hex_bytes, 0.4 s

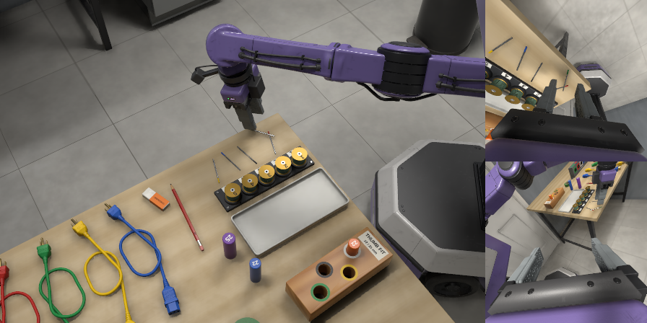R 246 852 1057, -17 50 -85, -92 23 31, 94. L -4 1009 793, 24 97 -10, 37 0 93, 37. Camera 1061, -2 83 56, 100 3 0

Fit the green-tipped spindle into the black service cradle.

8008008008008008000008367FF8BF8047FF81CDD1
